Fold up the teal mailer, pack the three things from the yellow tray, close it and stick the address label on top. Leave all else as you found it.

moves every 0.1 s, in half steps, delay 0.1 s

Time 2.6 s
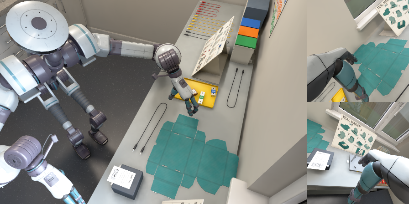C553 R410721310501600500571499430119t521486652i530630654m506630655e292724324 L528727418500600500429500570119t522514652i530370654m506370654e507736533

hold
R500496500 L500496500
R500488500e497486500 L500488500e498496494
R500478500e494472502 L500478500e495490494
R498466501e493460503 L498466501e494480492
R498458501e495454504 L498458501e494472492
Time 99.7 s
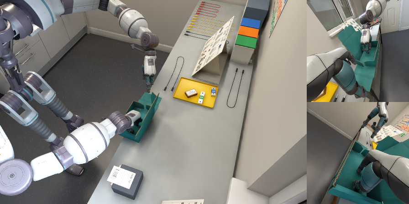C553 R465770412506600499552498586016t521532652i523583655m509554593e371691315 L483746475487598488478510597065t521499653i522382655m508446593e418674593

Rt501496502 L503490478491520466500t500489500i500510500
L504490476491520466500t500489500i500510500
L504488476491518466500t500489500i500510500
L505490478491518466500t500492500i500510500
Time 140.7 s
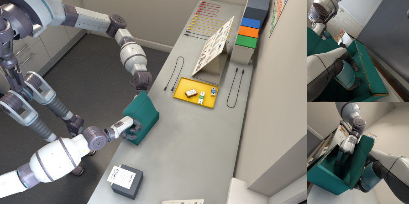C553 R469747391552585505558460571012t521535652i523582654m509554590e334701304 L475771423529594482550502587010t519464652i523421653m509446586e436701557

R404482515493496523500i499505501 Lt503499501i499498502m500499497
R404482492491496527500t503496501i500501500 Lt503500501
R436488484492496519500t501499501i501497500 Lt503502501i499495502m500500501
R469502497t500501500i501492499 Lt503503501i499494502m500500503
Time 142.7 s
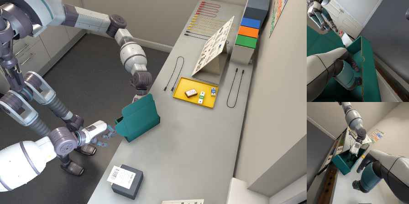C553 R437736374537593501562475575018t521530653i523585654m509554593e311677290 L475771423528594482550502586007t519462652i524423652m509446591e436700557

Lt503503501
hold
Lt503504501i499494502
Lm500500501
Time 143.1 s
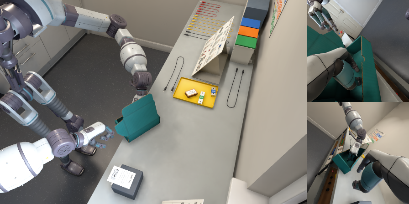C553 R437736373536593501562475575019t521530653i523585655m509554593e310676289 L475771423528594482550502586007t519463652i524424652m509446590e436700557

R498498491497502502500t500496500i499504500 L506518501t503505501i499493502
R487488474487508506500t500495500i499505500 L504500499t502512502i498485503m500500502
R479478461479512506500 L501488494500504497500t502521502i497477503m500500502
R472474456476514509500 L498486488494512492500t501521501i498477501
R473478463481512508500 L494490487491518489500
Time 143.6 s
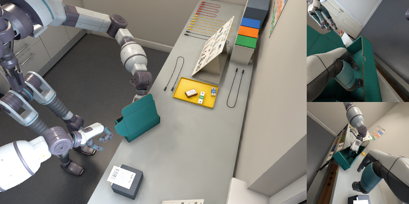C553 R434733368534594492566483574025t521526653i522590655m509554593e308674289 L475770423528594482551501586026t521474654i522409655m509446592e436700557

R484490480 L493498488490522488500i500495499
L496502485490522488500i500498500m500500501
R502504499498500501500 L498504484488524489500e500502497
L498504484488524489500
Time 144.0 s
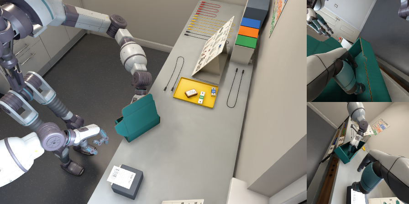C553 R430730363530594482570491571026t521526653i522590655m509554593e305671288 L474768420533590472563502578045t521487653i521397654m509446592e436701556

L497502487487524487500
L496502488489522486500
L496502488490522488500
L500504484493518491500
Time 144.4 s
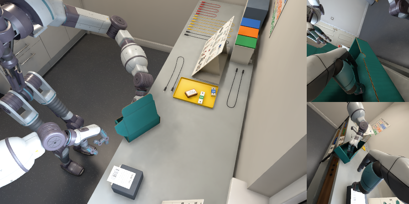C553 R431730362530594482570492571026t521526653i522590655m509554593e306671288 L474768416535584459575501566045t521487653i521397655m509446593e435702555

L506506482495510497500
R500504500 L511506481499504498500
L511506481
L515504478500496500500
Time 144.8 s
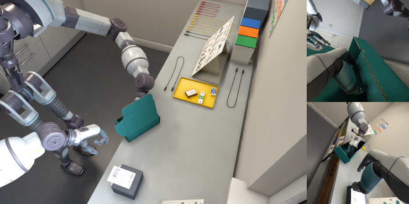C553 R431730363530594482570492571026t521526653i522590655m509554593e306671288 L475768412534581453581500559045t521487653i521397655m509446593e436704552

L526504469500488500500
L536502458500482500500
L541502455500480500500
L542502456500478500500e514504463
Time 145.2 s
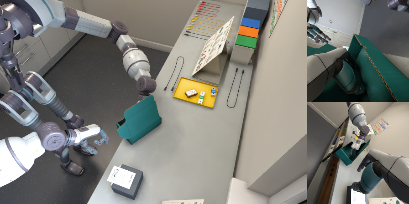C553 R431730363530594482570492571026t521526653i522590655m509554593e306671288 L480769406538581455577500564045t521487653i521397655m509446593e438706546

L544502459500478500500e515502465
L544500462499476498500e513502464
L545502464499476498500
L547500465500476500500
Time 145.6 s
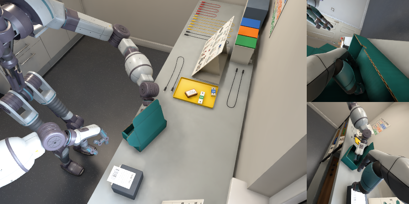C553 R431730363530594482570492571026t521526653i522590655m509554593e306671288 L490769398544581461566500575045t521487653i521397655m509446593e441707539

L549502468500476500500
L550502470500476500500
L553502473499478498500
R517502492499494498500 L553502473499478498500
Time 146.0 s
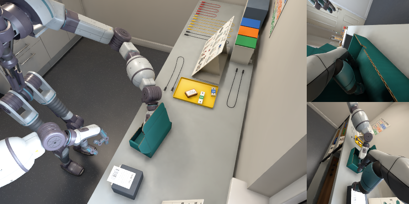C553 R431730363530594482570492571026t521526653i522590655m509554593e306671288 L500769392549581469553501585045t521487653i521397655m509446593e443708531

R552504472496482498500 L552502476502480499500
R584508451496472498500 L554502475502484499500
R597508443495466497500 L558502477502488499500
R597508443495466497500 L557504478500492500500
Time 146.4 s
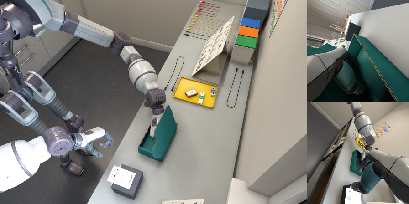C553 R439731358533593483562493578026t521526653i522590655m509554593e311671288 L511768387553581476541500591045t521487653i521397655m509446593e444708522

R597506445493466495500 L554502478
R597506445493466495500 L535498490502498506500
R598506447492466496500e589516518 L497492512508498519500
R598504447492466496500e593514523 L467492532512498531500e514478514
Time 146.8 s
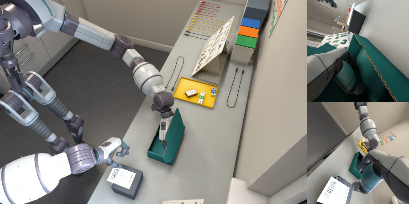C553 R462732345540591489538494592026t521526653i522590655m509554593e331674291 L521769383552583479537500593045t521487653i521397655m509446593e448706513

R598504450492466496500e598516529 L456498538513498533500
R597506448492468496500e601516537 L465510530511500527500
R597508448492468496500e609512543 L480532516505500516500
R580506456493474498500e595504539 L494536505
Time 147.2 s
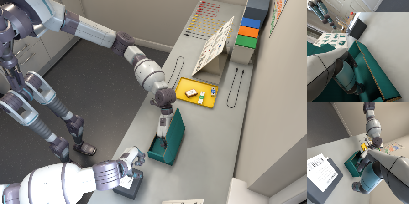C553 R479733337543590495518497598026t521526653i522590655m509554593e346677296 L513769390536592486536500593045t521487653i521397655m509446593e449704516

R545504477494486499500 L498526501t501500500
R517504492 L500526503t503499500
R503504498497500500500 Lt504499500
Lt505499500
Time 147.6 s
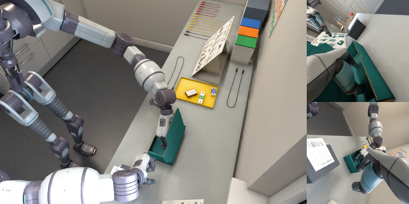C553 R490734331545589498505500600026t521526653i522590655m509554593e359677302 L512771390534593486536500593046t518488653i520397654m509446593e448704515

R503502498 Lt506498500
L501524502t507498501i502500500
hold
Lt508497501
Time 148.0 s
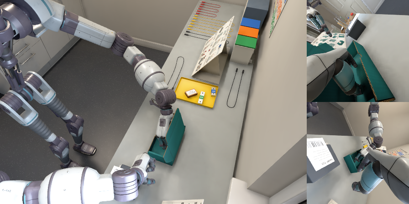C553 R490734331545589498505500600026t521526653i522590655m509554593e358678302 L512771390534593486536501593047t518488652i520397654m509446593e448705515

R505498496 Lt508497501
Lt509497501i502501501
hold
Lt509497501
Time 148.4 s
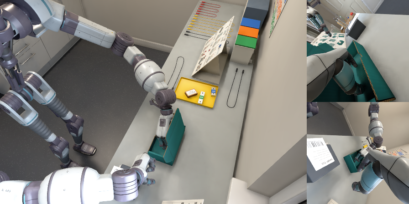C553 R490733331545589497505500600026t521526653i522590655m509554593e358677301 L513771390535593487536500593046t519488653i521396654m509446593e449704515

Lt510497501
R507504502
R530516527496486501500 L498532501
R556530557491472502500 L498540501t507498500
R567530574490470503500 Lt504495500i501504500m500500499
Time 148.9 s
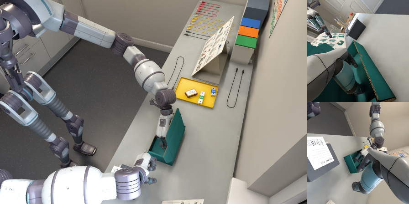C553 R492735334545589499499502600026t521526653i522590655m509554593e361678303 L513770390535593486536500593047t519489654i521397655m509446593e449704515

R559522571491480502500e576496547 L501540504t503491500i501507500m500501496
R545510559494488502500e553492532 Lt503492500i501506500
R536502551e541494526 Lt504494500i502505500m500500496
R533500548497496500500 Lt504495500i502503500m500500496
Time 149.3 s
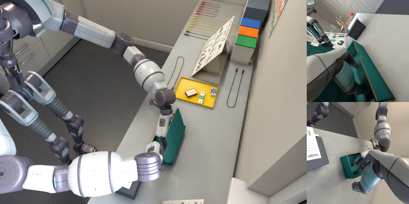C553 R502738348544590500486507599026t521526653i522590655m509554593e377678313 L512771390535593486536501593046t518489653i520397654m509447589e448705515

R536500548t500502500i500499500 Lt504496500i501502500
R526502536500500500500t500505500i500496500 Lm500499499
R515504519502506499500 L502538503502502503500t504496501i501501501m500499501
R509502505503508498500t500499500i500499500 Lt504497501m500499502
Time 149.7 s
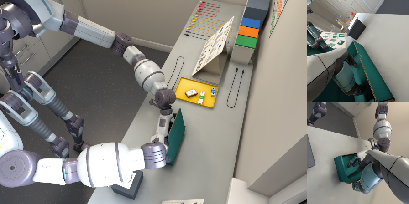C553 R507738357544590500485508599022t521528653i522588655m509554593e382679318 L512771390535593486535501594047t517489652i520397654m509446586e448705515

R510504503505508496500t501504499i501496499m500500499 Lm500500502
R510504503505508496500t501512498i501489498m500500497 Li501501500m500500502
R508504504505512496500t502515497i502486497m500500496 Lm500500502
R505506503507518497500t502516496i502486496m500500496 Lm500500502
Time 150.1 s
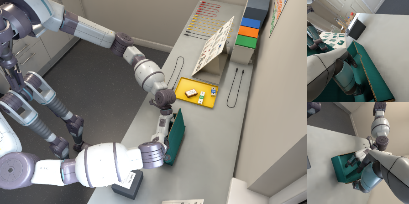C553 R508738358547588499491506599013t521534652i523580653m509554590e381680317 L512771390535593486535501594047t517489653i520397654m509446589e448705515

R502508503513526494500t502515496i502490497m500500496 Lt504498500
R501510504516530495500t502517495i502490497m500500496e460518478 Lm500500501
R499512506519532495500i501493498m500500496e458518480
R501512507519532495500t501512497i500495499m500500496 Lm500500501
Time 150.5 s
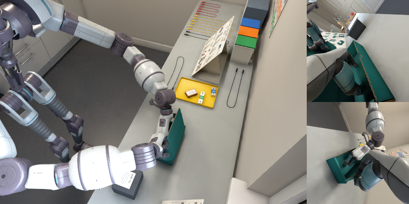C553 R507738358549587497510497599000t522545650i526566649m509554585e375683314 L512771390535593486535501593047t517489652i520397654m509446591e448705515

R502514509519532495500t500505500i499501502m500500496
R503516507517532496500t500498501i499507503m500500496
R505518506517530496500t501496502i498509503m500500496
R507518505519530498500t501491503i498511504m500500509
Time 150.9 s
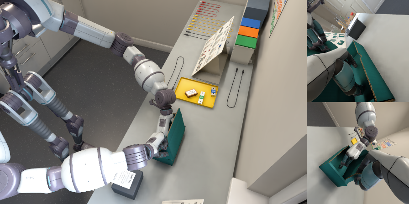C553 R506739360551586497531485594000t520544651i525570652m509555580e367687311 L512771390535593486535501594047t517489652i520397654m509446591e448705515

R507518505519530498500t502491502i499508502m500500512 Lt504498501
R507516505516524500500t503493502i499505501m500500512e484506492
R507518502508514501500t504497501m500501509
Rm499502510
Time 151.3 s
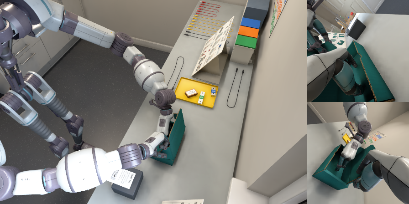C553 R506740361552586497548474584015t520532654i523580655m509553588e362688308 L512771390535593486535501594047t517489652i520397654m509446591e448705515

R509508498501498502500t503502500m499502510 L506508498501500502500
Rt502503499m499502511
Rt501503499m500503510
R507510502498500501500t501503499
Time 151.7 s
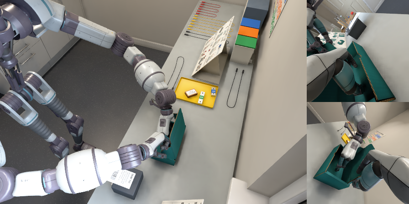C553 R507740360552586498547474584014t522533654i523581655m508554596e362689308 L513771390535593487535500594047t518489653i521397654m509446591e449705515

R502506503t500503500m500502505
hold
Rt500503500m499501504
R502514503502504503500 L497518502
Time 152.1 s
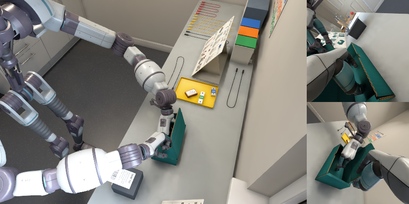C553 R507740360552585497547474584013t522535654i523581655m508555599e362688308 L513770390535593487535500594047t519489653i521398654m509446591e449705515

R501522507507512502500m499501502 L491534505500502503500
R500528513507512502500t501503499m500501501 L489544506
R503528520501506504500t501503499m500501500 L491544505501502504500
R510526522495500507500m500500499
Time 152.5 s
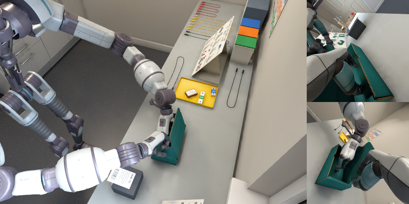C553 R506740362552586497552472580012t521535653i523580655m508556598e361689308 L513771390535592486535501594047t516489653i520397654m509446591e448705515

R516524526493496508500m500500499
R513520520493496508500m500499498
R510514510
Rm501499497
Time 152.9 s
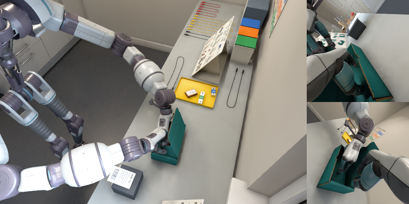C553 R507744367548587493552478583012t521536653i523580655m508556596e365689310 L512771390535593485535502594047t515489652i520397654m509446591e448706516

Rm501498497
Rm501498497
Rm500498497
hold
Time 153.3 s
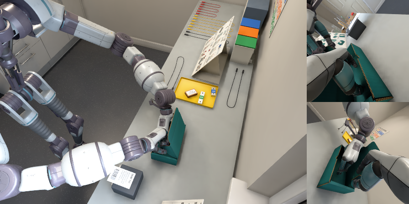C553 R507743367548588493552478583012t522535653i523580655m509555593e366688310 L512771390535593485535502594047t515489652i520397654m509446591e448706516

R506506498
R507510497
Rt501505499
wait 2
R491504495503498500500t501503499i500503500m500499500 L497544502505504503500
R473502486504496499500t500498499i499506500 L497546502
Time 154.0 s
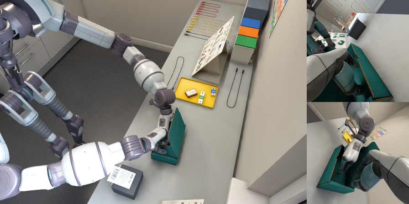C553 R507743367548588493552478583013t521534653i523580655m509554592e366688311 L512771390535593485535502594047t515489652i520397654m509446591e448706515

R458506460509490498500t501494499i499509500 L497550502507504502500
R452516433513482494500t501489500i499510500m500500501
R454526411518476493500m500501501 L497552502508502504500
R465528405520476497500
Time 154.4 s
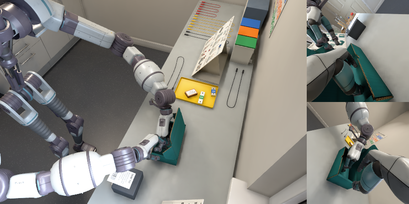C553 R498744359551586502544472586026t522526653i522591655m509554592e357690307 L512771390535592485535501593047t515489652i520397654m509446591e448705515

R498512404522486505500t499498501e499518511
R534494414522496515500e545490515
R559478440518504526500
R569478468512508534500
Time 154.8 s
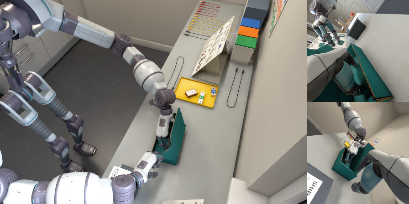C553 R497744342546587519538461584031t521522654i522593655m509554593e355695308 L512771390535593486535501594047t515490652i520397654m509446591e448705515

R573476495504508537500
R571478515497506538500
R559482532493506533500
R547486539491508527500
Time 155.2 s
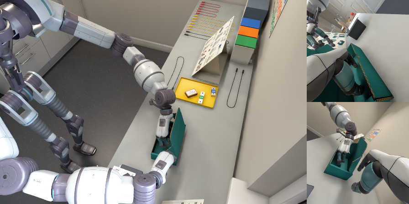C553 R509740343524595521550469581031t521523654i522593655m509554593e375686315 L512771390535593486535501594047t515489652i520397654m509446591e448705515

R529498546492508522500e542464518
R522500549491508517500
R517502550491508515500
R514502550491508515500
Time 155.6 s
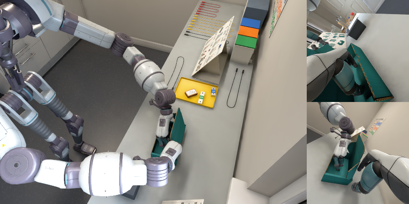C553 R513738353510599513559484579031t521523654i522593655m509554593e386677321 L512771390535593486535501594047t515489652i520397654m509446591e448705515

R510506538499510511500
R506508523505514506500
R502512512511516504500
R500510510514518504500t500503500i500498500
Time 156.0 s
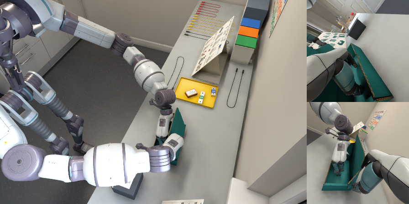C553 R513738360505599513566487574031t521523654i522593655m509554593e387677321 L512771390535593486535501594047t515489652i520397654m509446591e448705515

R501510507518520506500t500504499i500497499
R502510506522524508500t501509499i501493499m500500498
R502510503524526511500t502513498i502489499m500499496e483512491
R502510503524526511500t502514498i501488499e485510491
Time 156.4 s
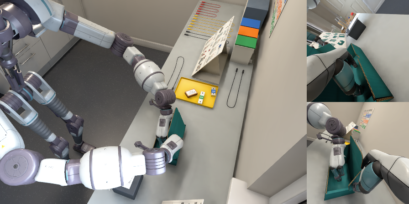C553 R513739362504597525577482561026t520526653i522590654m509554592e384680319 L512771390535593486535501594047t515490652i520397654m509446591e448705515

R502510503524526511500t502511498m500500496
R502510506524526511500t503510498i501491498m500500496
R504508505523524510500t502509498i501492498m500500496
R505508503523524510500m500500496
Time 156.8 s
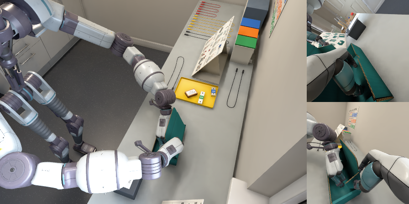C553 R512739363502592539588480543013t520534652i523582654m509554586e380682318 L512771390535593486535501594047t515490652i520397654m509446591e448705515

R505508503522524508500t503510498i501492498m500500496
R507506505520524509500t503510498i501492498m500500496
R506506508520522509500m500501497
R506506508522522508500t504507499i501494499m500501498
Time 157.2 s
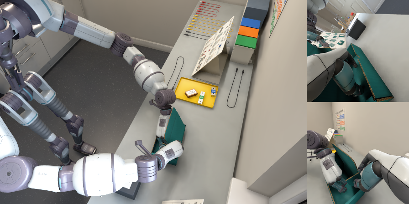C553 R512739364504586551595481525007t520538651i524578653m509554581e376685316 L512771390535593486535501594047t515490652i520397654m509446591e448705515

R505506506522524508500t503505500i500496500m500501498e480506488
R505506506521524507500t504505500m500501499
R508504507517524505500t504506499i501495499
R508508507514524504500t504507498i501494498
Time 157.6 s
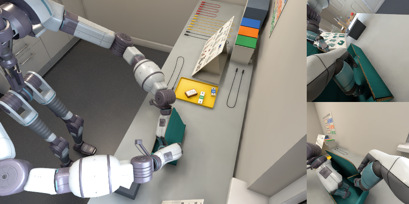C553 R512739365509578562598483507004t520541652i524576653m509555579e373686314 L512771390535593486535501594047t515490652i520397654m509446591e448705515

R509506505512526503500t503508498i501492498
R509508505512526503500
R509506505512526503500
R509508505512526503500t502505499i501495499e498462481
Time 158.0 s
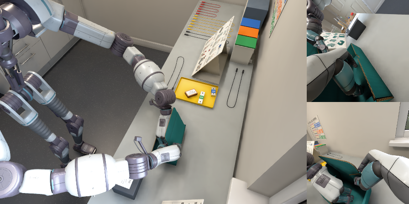C553 R513739366519573566598485488000t522545651i524572652m509556579e369685311 L512771390535593486535501594047t515490652i520397654m509446591e448705515

R511508504510526503500t502505499i501495499e505450481
R510506503510524503500e508454484
R508508504507516502500t501505499i500495499
hold
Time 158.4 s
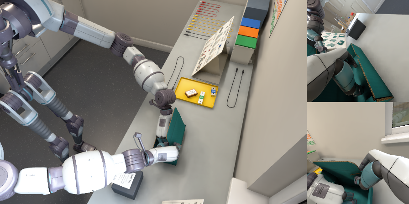C553 R514738367530568567595489470000t522547651i525571652m509556579e369677307 L512771390535593486535501594047t515490652i520397654m509446591e448705515

Rt502506499i501494498
R508508501t502505499i501494498
R527508496503500510500t501502499i500498499
R550508488507502522500t500499500i500501500
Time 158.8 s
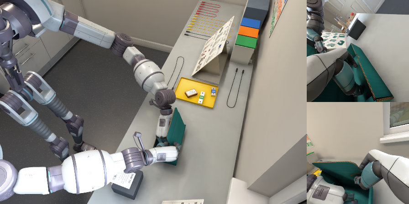C553 R515738367531568567594489468000t521547651i525570653m509556579e369675307 L512771390535593486535501594047t515490652i520397654m509446591e448705515

R566508483508504527500
R569510481507502525500
R569508478503500520500
R567512478504500517500t500499499i500502500
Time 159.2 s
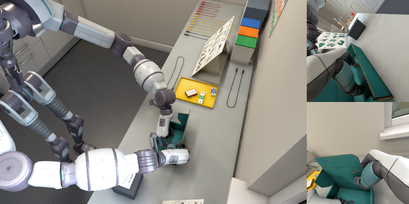C553 R525738364520568571594507467000t521545651i525571653m509556579e379677314 L512771390535593486535501594047t515489652i520397654m509446591e448705515

R564518477504502515500i500501500e567500562
R562522478503502513500
R546518484
Ri500501500
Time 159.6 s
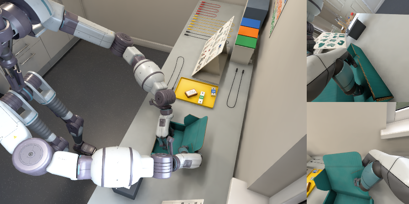C553 R536740361513567573593517468003t521540651i525573653m509556579e392678327 L512771390535593486535501594047t515489652i520397654m509446591e448705515

R490506500498502497500t501497500i499507501m500500503
R465498507495502491500t501497501i499505502m500501505
R448494508494498487500t501492501i499508501m500501506
R447494504494494487500t500489502i498509501m500499508
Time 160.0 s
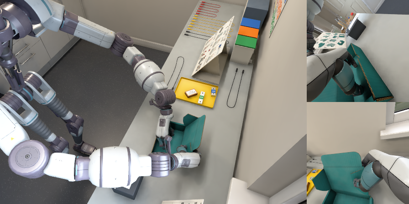C553 R532739362516568571593513466010t522537652i524578654m509556583e390677324 L512771390535593486535501594047t515489652i520397654m509446591e448705515

R456494484493488491500t500488501i499508500m500499505e450494453
R466496463489482493500t500491501m500500503
R470496447488478497500i500502500m499500503
R471498444487478500500t500501500
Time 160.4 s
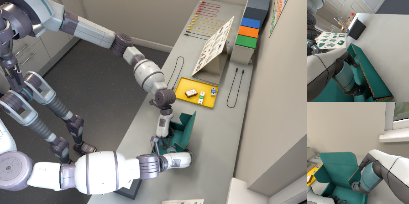C553 R523737358515572568597503474026t522524653i523587654m509555589e380676314 L512771390535593486535501594047t515489652i520397654m509446591e448705515

R469496443487478500500t500504500m500500502
R470498447486478498500m500499502
R482500461492484499500i499501500
hold
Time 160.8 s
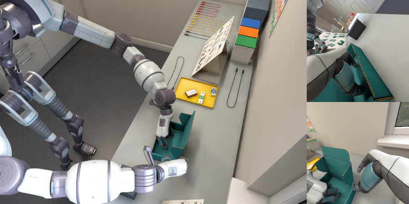C553 R515735347507578562599500489023t522527653i523588654m508554592e375676311 L512771390535593486535501594047t515489652i520397654m509446591e448705515

R505510496
hold
hold
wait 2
R507508497
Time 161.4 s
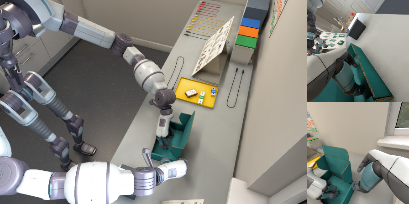C553 R515735346506579562600500490023t522528653i522588654m508554593e374677311 L512771390535593486535501593047t515489652i520397654m509446591e448705515

R507510497
hold
hold
hold
